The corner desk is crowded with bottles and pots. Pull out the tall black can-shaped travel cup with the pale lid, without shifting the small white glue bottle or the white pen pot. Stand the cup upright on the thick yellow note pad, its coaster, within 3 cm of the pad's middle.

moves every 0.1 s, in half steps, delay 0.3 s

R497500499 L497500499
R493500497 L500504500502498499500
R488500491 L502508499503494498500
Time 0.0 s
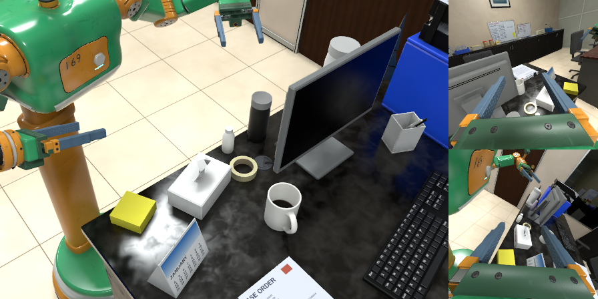C546 R443650405567532567574463444080e371665385 L518644480514513402401508486080e463658536

R478500478 L503518498508488498500
R469500467 L508530498512482497500
R462500460 L513542495516476500500
R459500459e485486498 L517550494519472500500
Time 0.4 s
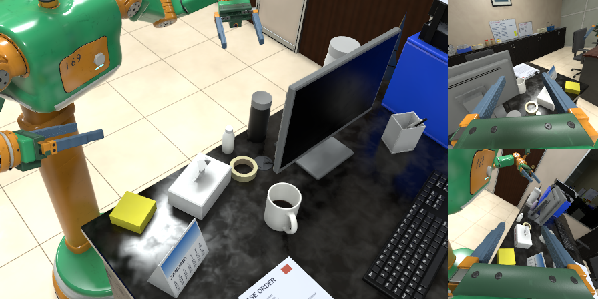C546 R441650403567532567574464444080e370665386 L519646480519515403402509482080e462659536

R465500465e481482495 L519554493520470502500
R474500476e484484496 L520556495520468502500
R486500488e489490497 L519554496521468504500
Re495494499 L520552498520468507500
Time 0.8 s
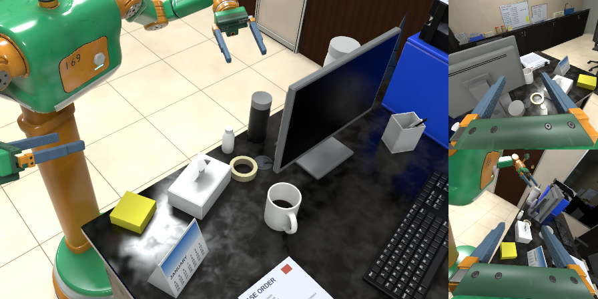C546 R433650394567531567574463444080e368662385 L523656478537527411407512465080e455662536

L518548499520470509500
L518544499518470510500
L515540498519470512500
L512534500518472515500
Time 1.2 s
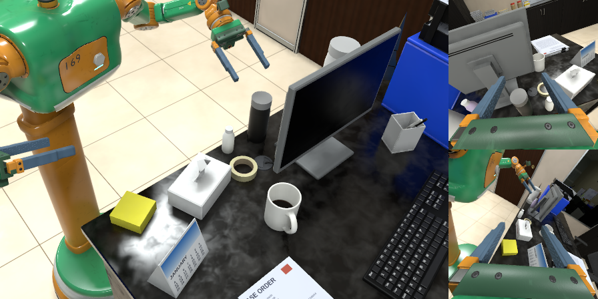C546 R432650393567532567574463444080e366661385 L527667477554541426417514447080e450662536

L509528504517472518500
L509526507517472520500
L509522507515472521500
L507518508513472522500
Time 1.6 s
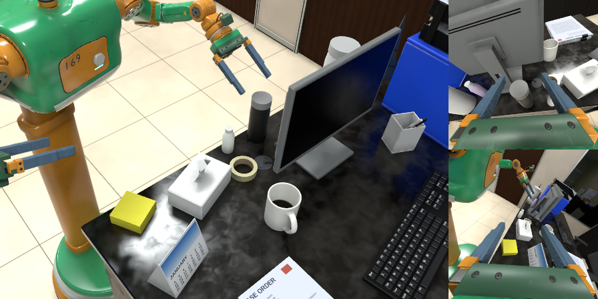C546 R432650393567532567574463444080e366661385 L530674477562555445427514433080e454660537

L502514508512474523500
L499510510510474524500
L497510511508474525500
L496508509508474525500e555446495
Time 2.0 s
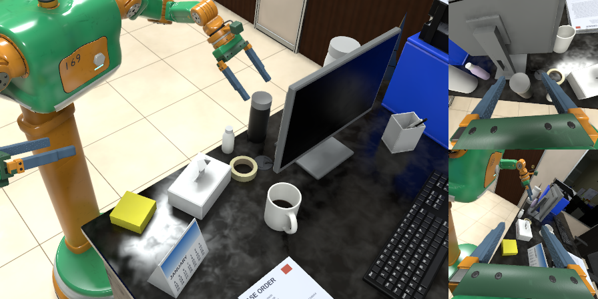C546 R432650393567532567574463444080e366661385 L531679478561570463440511421080e465656536

L495506510506474526500e552440494
L495506510505476527500
R498500501 L493504511504476526500
L492502514503478524500
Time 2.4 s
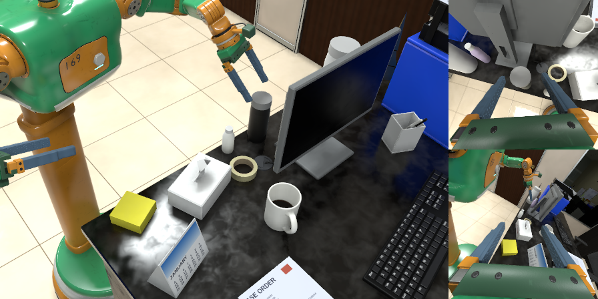C546 R432650393567532567574463444080e366661385 L531681480552582478454506411080e476646535

L492502510501484518500
L494502506500490512500
L495500503500494507500
hold
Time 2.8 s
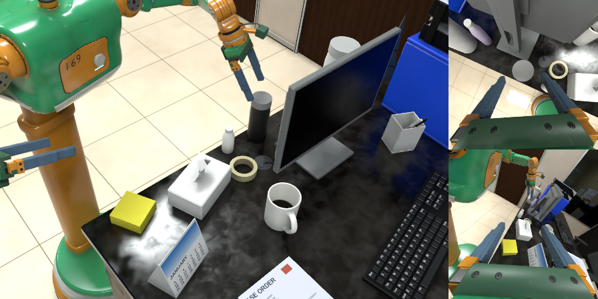C546 R432650393567532567574463444080e366661385 L530681482540591487468501405080e482640532

hold
hold
hold
hold
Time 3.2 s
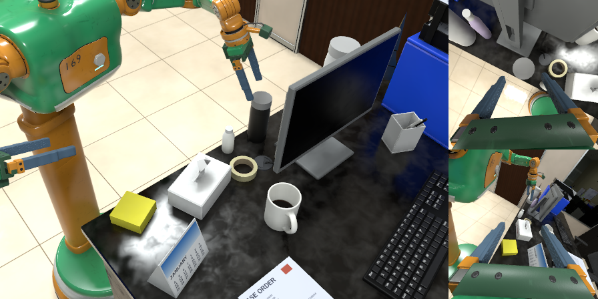C546 R432650393567532567574463444080e366661385 L529681482537592488470500404080e483641531

hold
R497500502
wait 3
L500512500
L504526500
L510548497
L516566495
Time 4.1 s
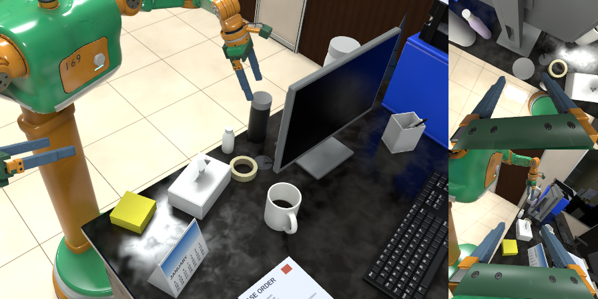C546 R431650393567532567574463444080e366661385 L529682482537592488470500404080e483642531

L519574493
L519568493
L517556494
L514546496
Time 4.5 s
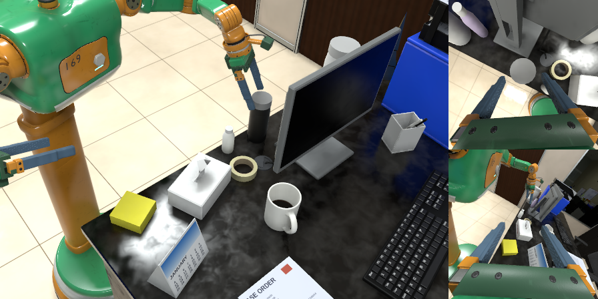C546 R431650393567532567574463444080e366661385 L532693481537592488471500404080e482647529

L510534497
R498500501 L506524499
L503514501
hold
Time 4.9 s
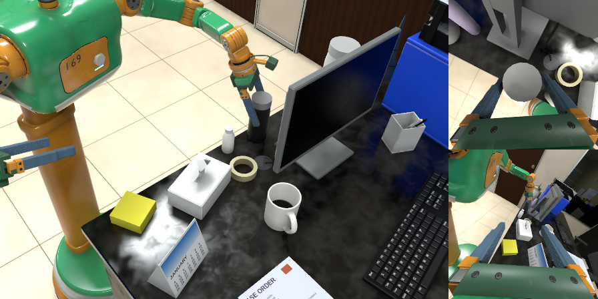C546 R431650393567532567574463444080e366661385 L536704480537592488471500404080e482653526

L498500501
L498498501502500499460
L498498501502500499460
L498500501500500500460
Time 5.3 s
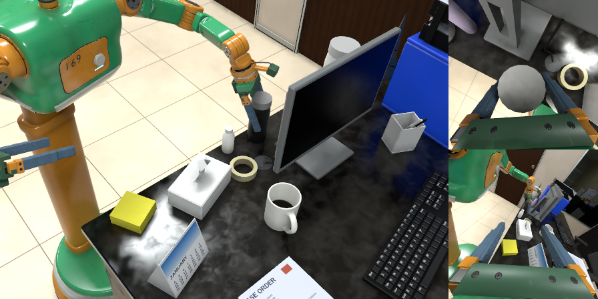C546 R432650393567532567574463444080e366661385 L537707479537592488471500404080e482654526

L498500501500500500490
L498498501500500500490
L498488501500500500490
L500476500
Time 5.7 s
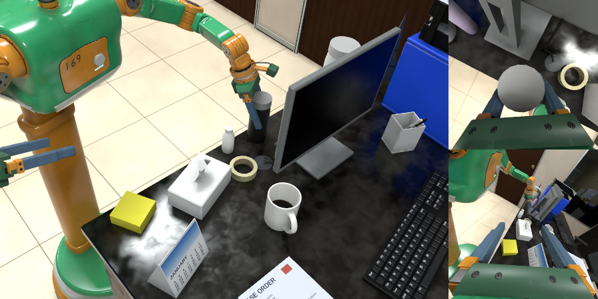C546 R432650393567532567574463444080e366661385 L537707479538592489471500404056e482654525

L500460500
L498448501
L498438501
L498436501498500501500
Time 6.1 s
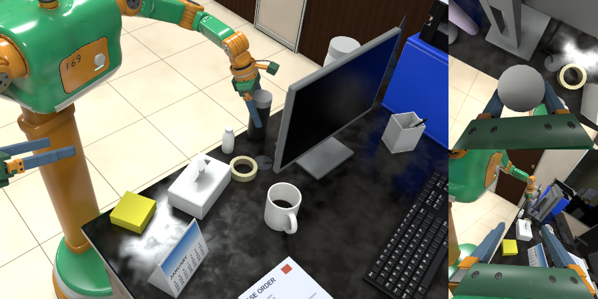C546 R432650393567532567574463444080e366661385 L537704479537592489471500404056e482653526

L498450501
L498466501
L498482501
hold
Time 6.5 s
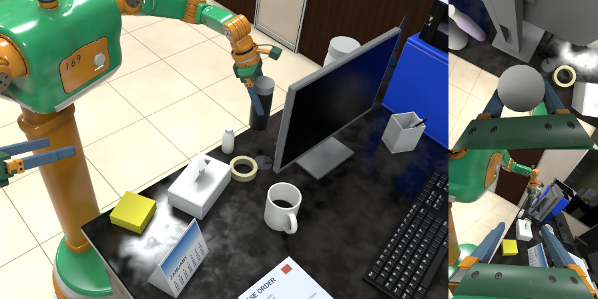C546 R432650393567532567574463444080e366661385 L537691479537592488470500404056e485648526

hold
hold
L499490494500504500500
L497478483500510500500
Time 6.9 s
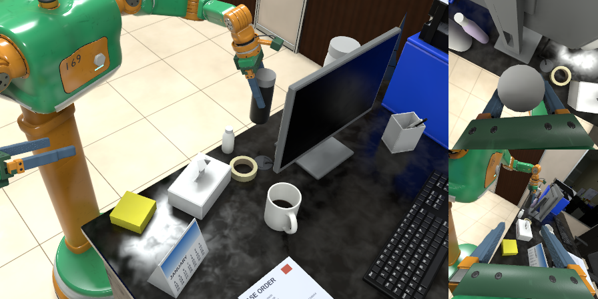C546 R432650393567532567574463444080e366661385 L537688479537592488470500404056e485647526

L492462467500518500500
L485452455500526500500
L478452443500534500500
L473458435499538498500e523490465
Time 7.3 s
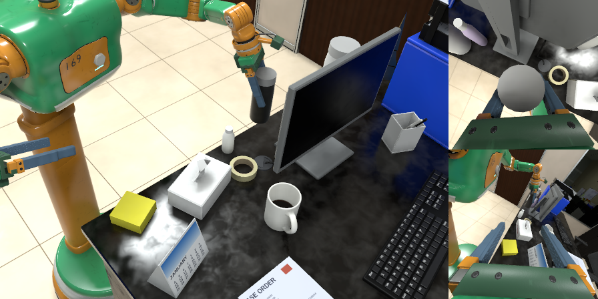C546 R432650393567532567574463444080e366661385 L536683476536592486464500407056e487647523

L466468432497538499500e522486466
L461478430498538501500e519486470
L456488426498538501500e518490464
L450492420498538501500e517490462
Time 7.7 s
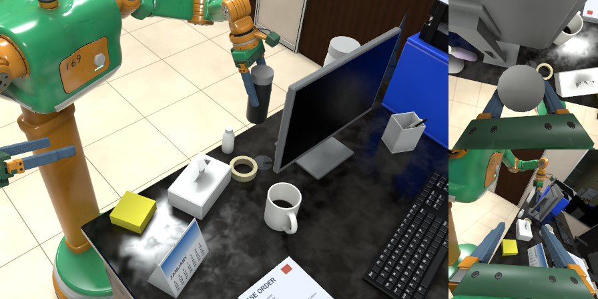C546 R432650393567532567574463444080e366661385 L532675465533592479444501417056e491646518

L443494417498540501500e516494453
L439494413498540501500e515496444
L434492409498538501500e515488440
L431490408498536501500
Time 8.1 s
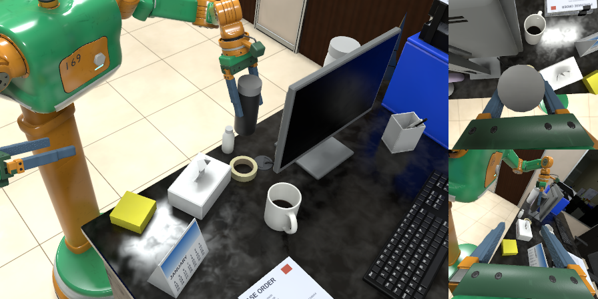C546 R432650393567532567574464444080e366661385 L521673447525592470422501438056e496643507

L424492412497536502500
L419496416497534502500e501488432
L413502424498532501500e498486438
L408506432499530503500
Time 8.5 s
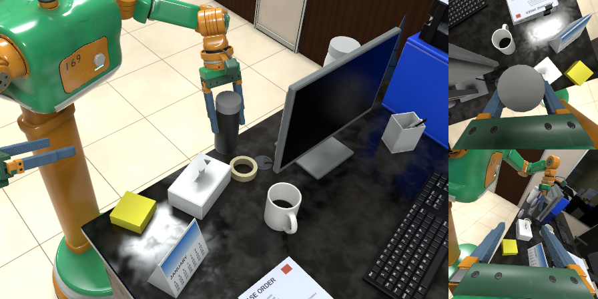C546 R432650393567532567574463444080e366661385 L507671428516592465408501461056e498641493

L402514442498526504500
L399520451497524502500
L395532460497522502500
L398540470498520504500
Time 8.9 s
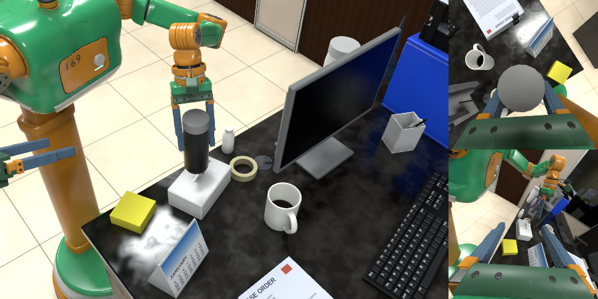C546 R431650393567532567574464444080e366661385 L489672413509592463402501481056e497639479

L406550479499516503500
L419558486499514503500
L437562491499510503500
L453560496499506503500
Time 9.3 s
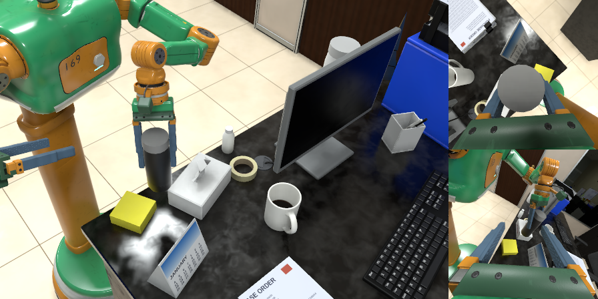C546 R431650393567532567574463444080e366661385 L468680406503592461400502495056e491644469

L469552500499504503500
L482544501
L489534502498502501500
L495526503
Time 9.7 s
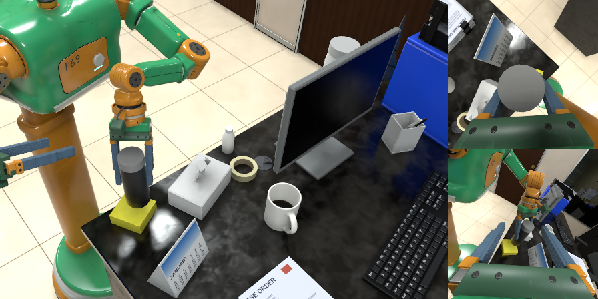C546 R431650393567532567574463444080e366661385 L458692404501592461400501500056e487651467

L498520504
L498516504
L499510503
hold
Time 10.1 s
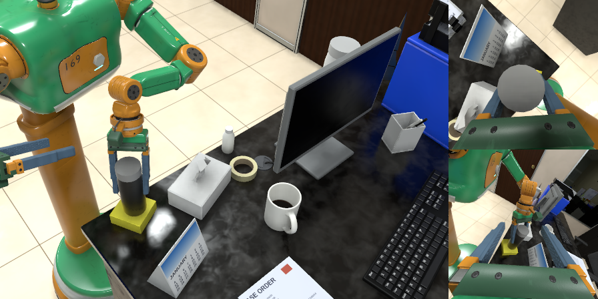C546 R431650393567532567574463444080e366661385 L457698404500592461400500501056e486653468

hold
hold
L499508503500500500524
hold
L500506500
